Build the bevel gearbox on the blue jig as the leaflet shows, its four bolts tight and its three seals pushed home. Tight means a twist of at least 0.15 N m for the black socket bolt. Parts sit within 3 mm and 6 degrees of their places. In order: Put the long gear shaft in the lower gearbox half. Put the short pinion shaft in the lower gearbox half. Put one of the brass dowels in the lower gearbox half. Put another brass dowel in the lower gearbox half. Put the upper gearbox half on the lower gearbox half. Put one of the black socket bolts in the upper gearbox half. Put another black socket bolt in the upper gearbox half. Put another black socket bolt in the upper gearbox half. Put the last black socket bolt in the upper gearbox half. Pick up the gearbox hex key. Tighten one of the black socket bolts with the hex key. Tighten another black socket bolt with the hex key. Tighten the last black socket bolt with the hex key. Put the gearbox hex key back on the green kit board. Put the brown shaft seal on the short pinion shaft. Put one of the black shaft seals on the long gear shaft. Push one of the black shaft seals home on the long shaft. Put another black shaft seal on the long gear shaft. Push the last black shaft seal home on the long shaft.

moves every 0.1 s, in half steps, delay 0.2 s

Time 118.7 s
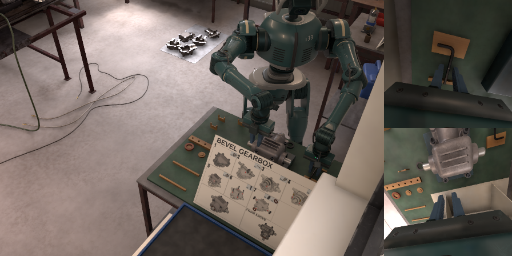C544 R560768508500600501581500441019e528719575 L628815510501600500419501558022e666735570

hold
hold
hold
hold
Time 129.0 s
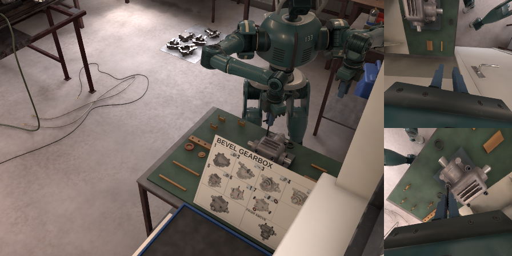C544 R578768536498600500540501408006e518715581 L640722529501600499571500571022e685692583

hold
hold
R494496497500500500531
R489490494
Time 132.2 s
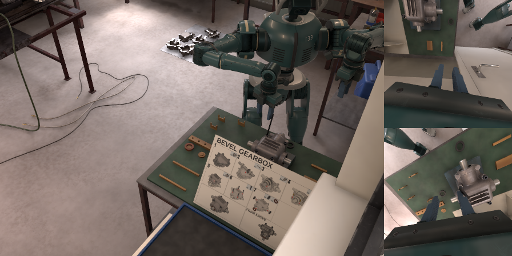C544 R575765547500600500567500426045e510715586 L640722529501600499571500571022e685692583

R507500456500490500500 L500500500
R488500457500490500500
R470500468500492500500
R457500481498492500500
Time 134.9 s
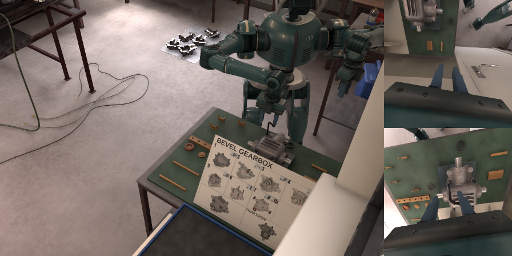C544 R576766536499600500586501449045e517716581 L640722529501600499571500571022e685692583

R453500499500492498500
R460500517500492500500
R473500531500492500500
R486500540500492500500
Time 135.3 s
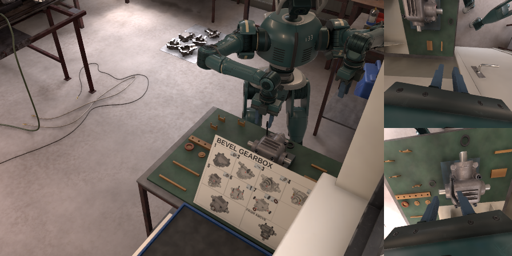C544 R570766534500600500588500453045e513717583 L640722529501600499571500571022e685692583

R504500540500490500500
R524500535500490500500
R539500520502492500500
R544500505502492500500
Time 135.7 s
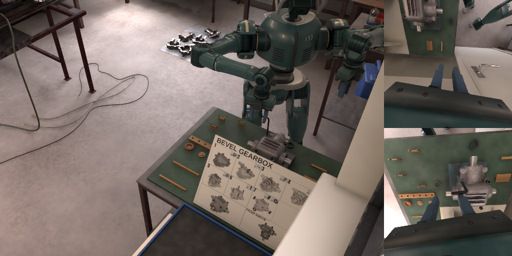C544 R567766542500600500591500458045e508717588 L640722529501600499571500571022e685692583

R540500483500492500500
R531500467500492500500
R516500458500490500500
R499500455500490500500
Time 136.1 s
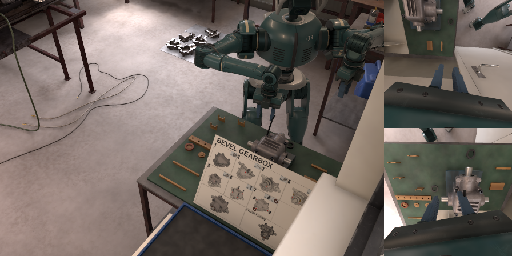C544 R574766543499600500593501463044e512717584 L640722529501600499571500571022e685692583

R479502461500492500500
R469502471500490500500e493496507
R482504488502480498500e498500502
R504506501504472499485e507502495
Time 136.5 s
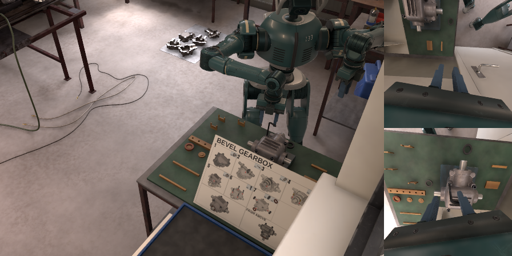C544 R575766534499600501595501470045e517717581 L640722529501600499571500571022e685692584

R519510508506466499500
R521510508506466499500
R518510510506466499500
R517510509506468499500
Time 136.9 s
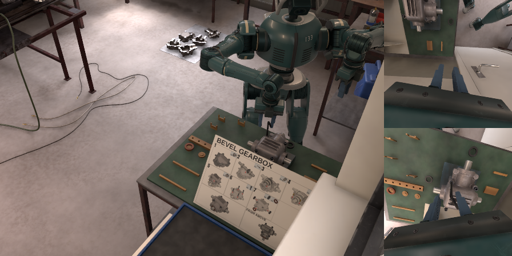C544 R574768534500600504599501488032e518718581 L640722529501600499571500571022e685692584

R511506506504478499500
R506502501
hold
hold
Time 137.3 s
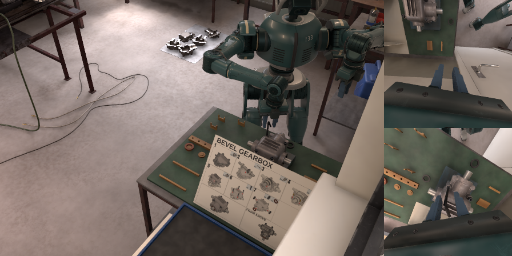C544 R578770535499600508600500510030e520719579 L640722529501600499571500571022e685692584

R496500501498496491486
R491500502495494485470
R491500502494496487500
hold
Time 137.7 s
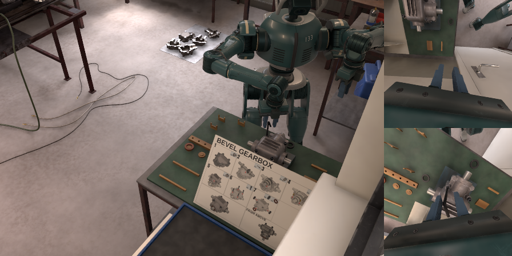C544 R578769535501600507599498511025e519720579 L640722529501600499571500571022e685692584

hold
R502498500500500502500
R504498503494500509500
R507498505491506515500
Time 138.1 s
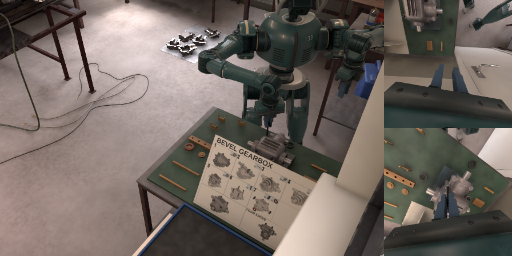C544 R577770536507600505599492513006e516721581 L640722529501600499571500571022e685692584

R506500503494544511500
R502502500497584504500
R500502500500606500500
R500502500500604500500e502488502
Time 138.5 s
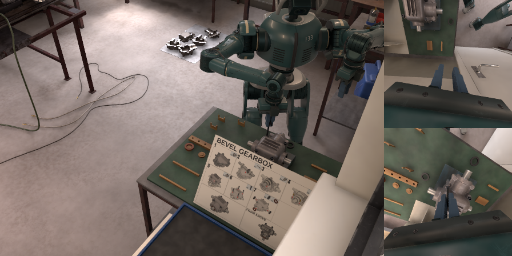C544 R578769536500600500600500501006e517719581 L640722529501600499571500571022e685692584

R500500500500566500500
R500500500500524500500
R500500500500504500500
hold
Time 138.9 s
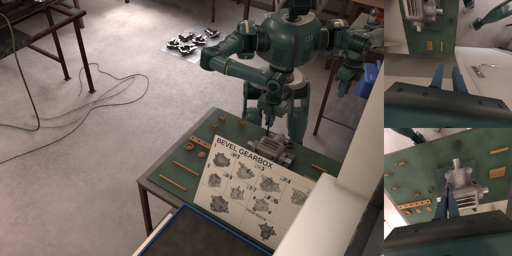C544 R578769536500600500580500440006e518717581 L640722529501600499571500571022e685692583

hold
R500500500500522500500
R500500500500546500500
R500500500500558502500
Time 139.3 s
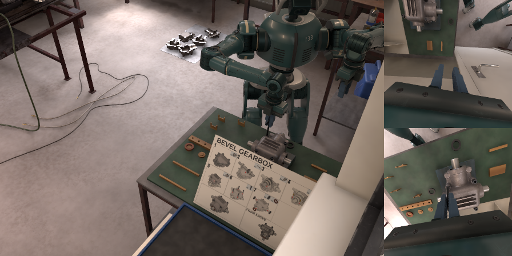C544 R578769536500600500579500438006e518717581 L640722529501600499571500571022e685692584

R500500500500558502500
R500500500500556500500
R500500500498556500500
R500500500498558500500
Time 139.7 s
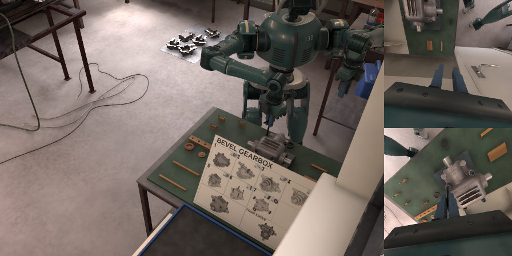C544 R578769536499600501551501414006e518716581 L640722529501600499571500571022e685692584

R500500500500556500500
R500500500500542500500e502492500
R500500500500488500500
hold
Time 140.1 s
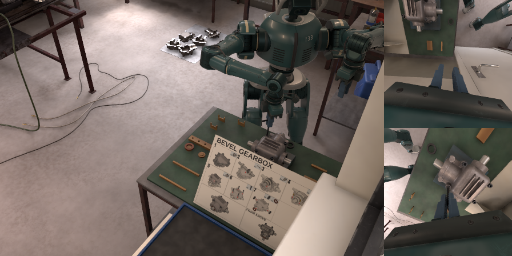C544 R578769536500600500513500401006e518716581 L640722529501600499571500571022e685692584

hold
hold
hold
R500488500
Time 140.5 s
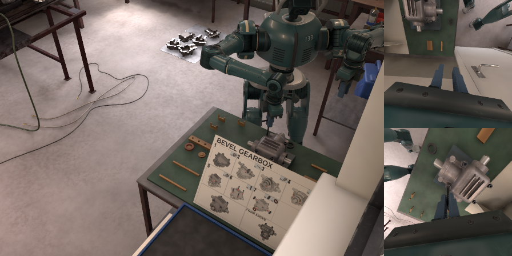C544 R578769536500600500518500402006e518715581 L640722529501600499571500571022e685692583

R500472500
R500454498500512500500
R502444492500524500500
R501454476500532500500
R500470457500534500500
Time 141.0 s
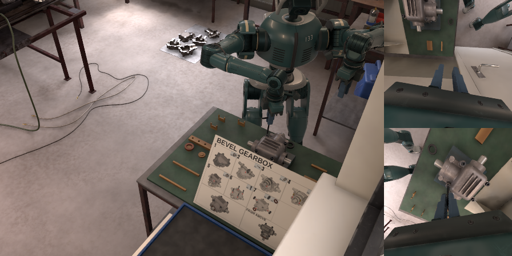C544 R578764536500600500515500401006e518713581 L640722529501600499571500571022e685692583

R500488447500534502500
R501496443498534502500
R501500441498536500500
R501500441498536500500
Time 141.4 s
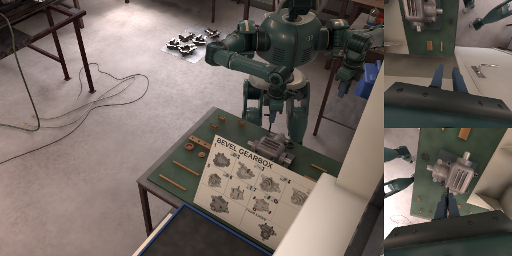C544 R578757529500600501491501400006e524710579 L640722529501600499571500571022e685692584

R501500441498534500500
R501500441498534500500
R501502441500534500500
R503506445500532500500
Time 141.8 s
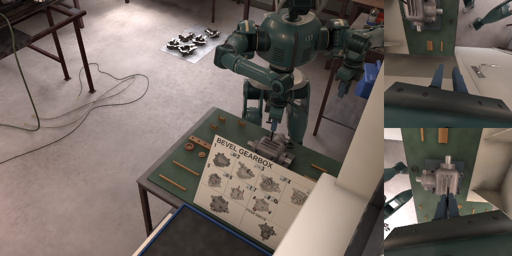C544 R578757516500600500466500406006e533711575 L640722529501600499571500571022e685692584

R503516456498528502500
R500526471498522502500
R499522485
hold
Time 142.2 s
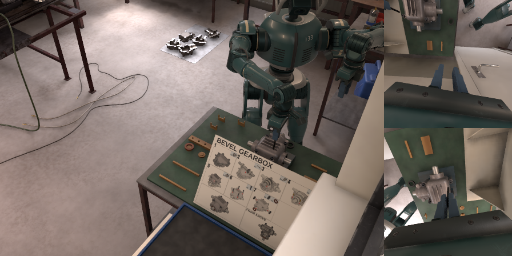C544 R579758505500600501445500416006e546714572 L640722529501600499571500571022e685692584

hold
hold
hold
R500516500500502500500
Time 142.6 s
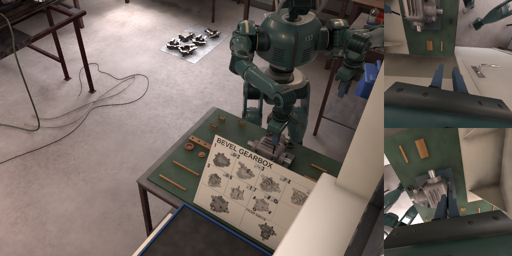C544 R578761503499600500441500419006e548715571 L640722529501600499571500571022e685692583

R498532498
R498532498
R500520500
R500514502
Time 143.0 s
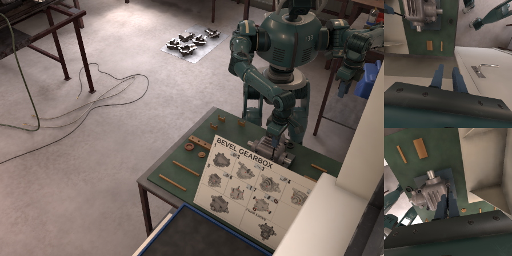C544 R578765503499600500440500420006e547717571 L640722529501600499571500571022e685692584

R500512500
hold
hold
hold
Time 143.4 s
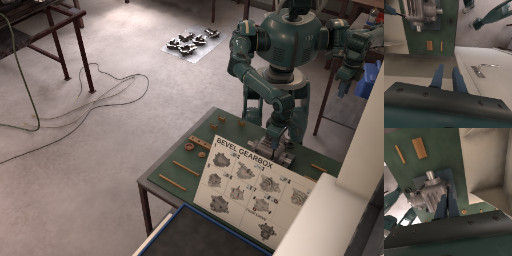C544 R578767503500600500440500420006e546718571 L640722529501600499571500571022e685692583

R498502500
R498498500
R498498498
R499496496
R498498498
hold
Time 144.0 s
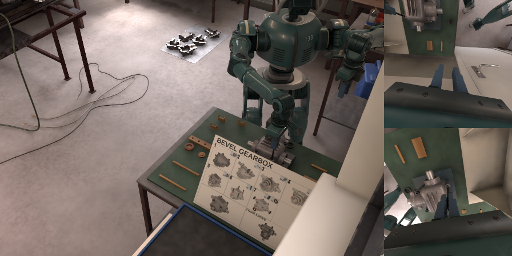C544 R578767503500600500440500420006e546718571 L640722529501600499571500571022e685692583

hold
R500502502
R501504504
hold
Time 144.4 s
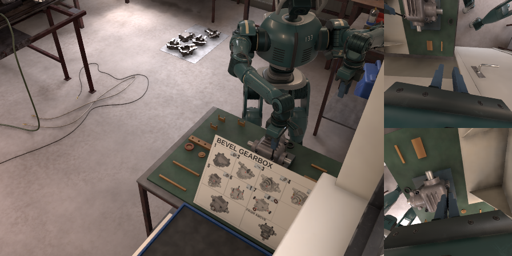C544 R578767503499600500440500420006e547718571 L640722529501600499571500571022e685692583

R500502500
R500502498
R503502496
hold
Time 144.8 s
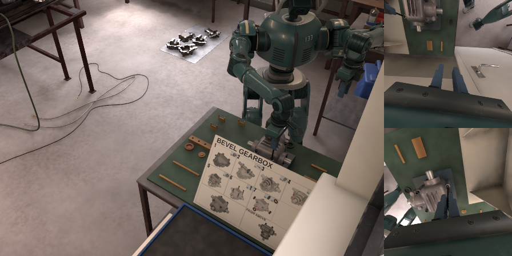C544 R578767503500600500440500420006e546718571 L640722529501600499571500571022e685692584

R504502499
R504502503
hold
R499502504500500498500
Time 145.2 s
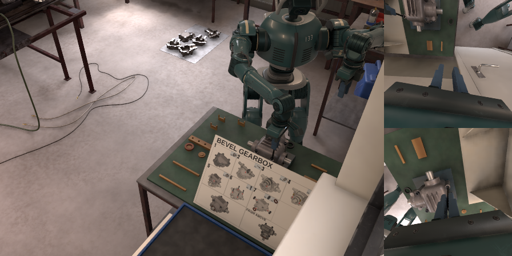C544 R578767503499600500440500420006e547718571 L640722529501600499571500571022e685692583

R497502504
R496502501
hold
R498506498
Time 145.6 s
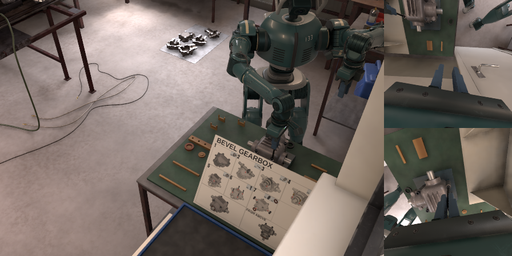C544 R578767503500600500441500420006e545718571 L640722529501600499571500571022e685692583

R500508498
R500506498
hold
hold
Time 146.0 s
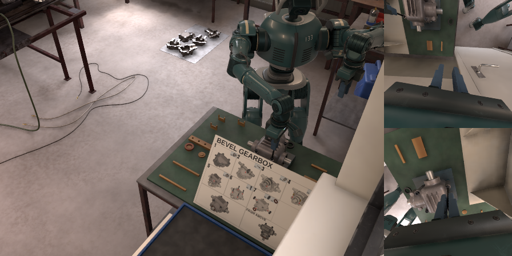C544 R578769503500600500440500420006e546719571 L640722529501600499571500571022e685692583

R500502498500500500510
R500502498500500500508
hold
hold
R497494504500500500530
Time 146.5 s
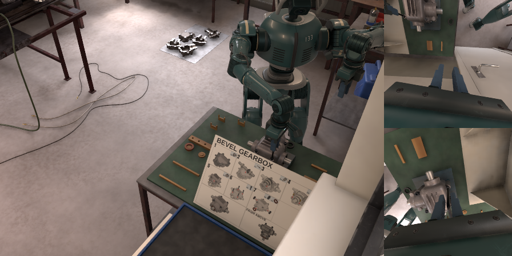C544 R578769503500600501440500420015e546719570 L640722529501600499571500571022e685692584

R490486508
R487482514
R489484516
R494490521
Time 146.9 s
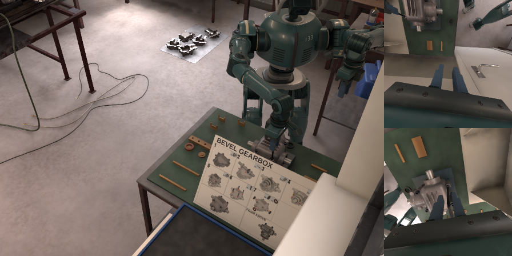C544 R577768504500600501441500420025e545718571 L640722529501600499571500571022e685692584

R501496527
R510500533500498500500
R519500538500494500500
R530500532500492500500
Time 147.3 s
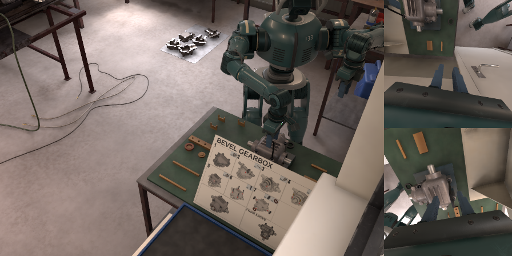C544 R576765508500600500441500420044e538716573 L640722529501600499571500571022e685692583

R539500518500492500500
R543500498500492500500
R539502479500492500500
R523502466502492500500
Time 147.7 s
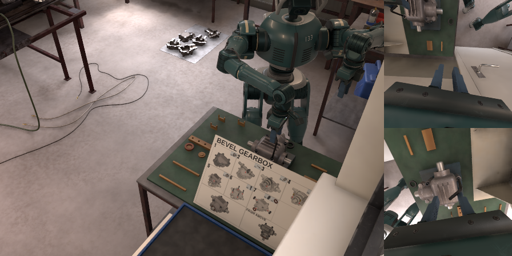C544 R581765514500600500444500417044e536715574 L640722529501600499571500571022e685692583

R508502459502490500500
R488500459500490500500
R470500468498492500500
R459500482498492500500
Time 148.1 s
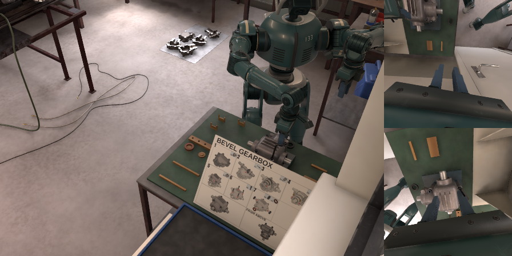C544 R587766508500600501450501414044e547717571 L640722529501600499571500571022e685692584

R453502499500492500500
R456502516500492500500
R467500532500492500500
R486500542500490500500e441484519
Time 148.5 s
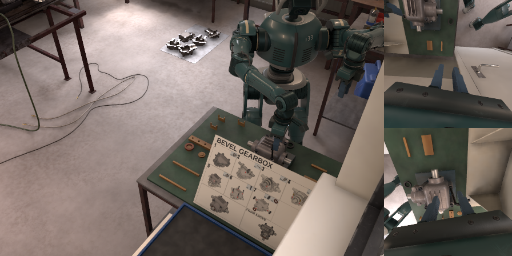C544 R580766504500600501455500411043e546718571 L640722529501600499571500571022e685692584

R503500545500490500500e458484514
R521500537500492500500
R536500525500492500500
R544500507500492500500
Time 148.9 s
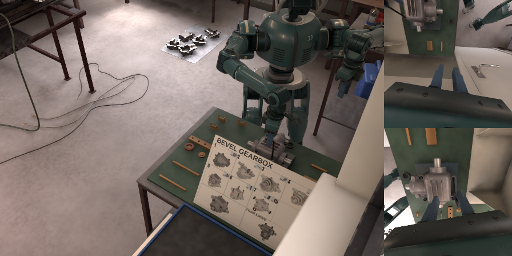C544 R576766512500600500461500408044e534715574 L640722529501600499571500571022e685692583

R541500488500492500500
R530500471502492500500
R516500460500490500500
R498502459500490500500
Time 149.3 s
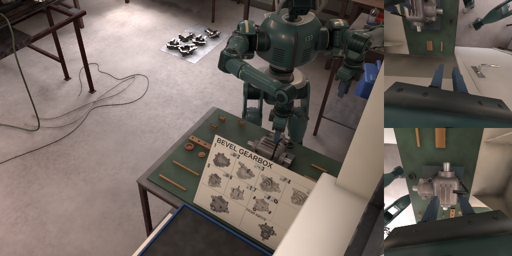C544 R583766514500600500466500406044e538715573 L640722529501600499571500571022e685692584

R479502463500492500500
R465500473500492500500
R455500489498492500500
R456500508498492500500
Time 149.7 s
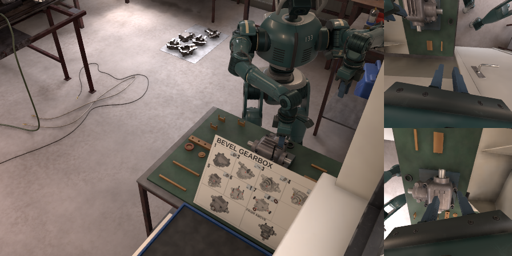C544 R584766506500600501473500404044e547717571 L640722529501600499571500571022e685692584

R460500525500492500500
R476500538500492500500
R493500544500492500500
R512500541500492500500
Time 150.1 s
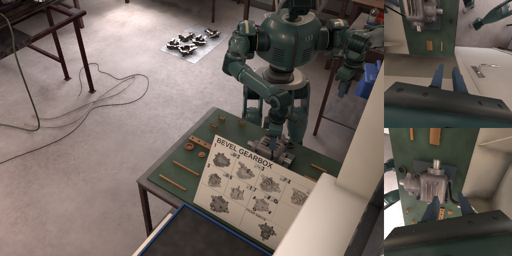C544 R575766507500600500479500402044e539717572 L640722529501600499571500571022e685692584

R528500532502490500500
R540500516502490500500
R544500496502492500500
R537502479500492500500
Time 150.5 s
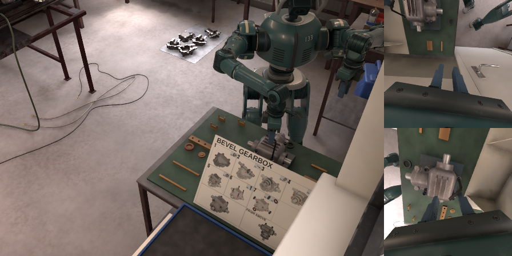C544 R577766515500600500485500401044e532716575 L640722529501600499571500571022e685692583

R525502466500492500500
R506502458500492500500
R488500459500492498500
R472500466500490498500
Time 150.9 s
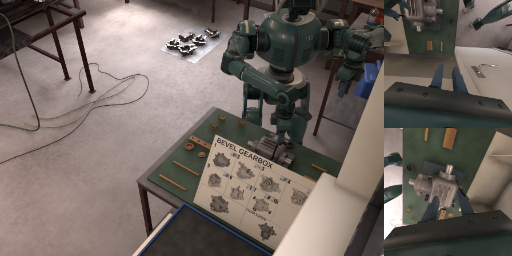C544 R584766511499600500491500400044e541716572 L640722529501600499571500571022e685692584

R457502479500490500500
R463502493
R478500498498498502500
hold
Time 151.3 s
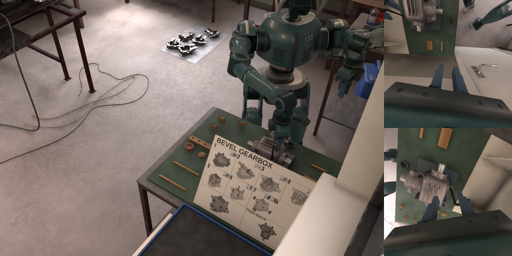C544 R579766505500600501498501400044e545718571 L640722529501600499571500571022e685692584

R500500500500500500500
R500500500
hold
hold
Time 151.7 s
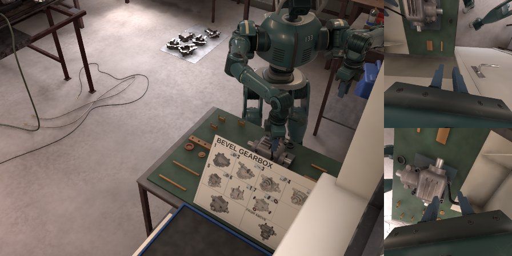C544 R576766504500600500499500400044e543718571 L640722529501600499571500571022e685692584

R485500513500496500500
R472500527500492500500
R476500538500492500500
R493500544500492500500
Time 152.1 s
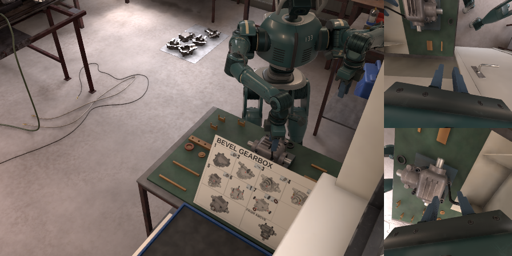C544 R576766505500600500500500400044e541718572 L640722529501600499571500571022e685692584

R515500540500492500500
R528500532500492500500
R538500516500492500500
R541500498502492500500
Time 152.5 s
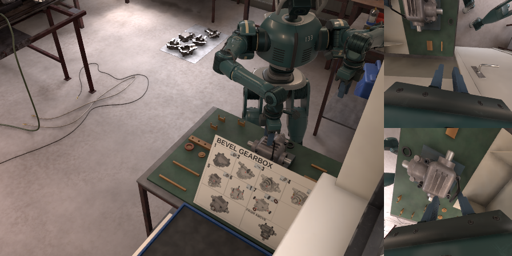C544 R574767513500600500506500400044e531717575 L640722529501600499571500571022e685692583

R537500479502490500500
R525500464500490498500
R507500456500492498500
R488502457500492500500
